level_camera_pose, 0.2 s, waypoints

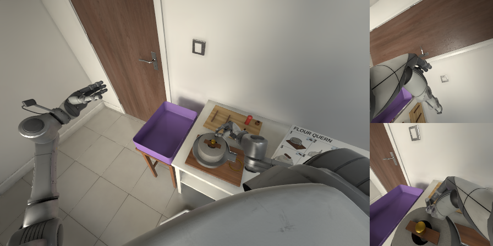R 175 634 427, -60 76 25, 32 -5 94, 0, tips 17 40 133, 17 62 135, 7 49 68, -11 47 60. L -340 370 454, 90 -17 40, 34 -29 -90, 104, tips 9 10 133, 25 -112 135, 7 -113 135, -11 -113 131. Camera 815, 0 79 61, 100 0 0
R544658357440576525532495594000t500500500i500500500m500500500r500500500 L415593364590483540534471410104t500500500i500500500m500500500r500500500

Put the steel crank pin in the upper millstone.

R544659357t503532484i507467483
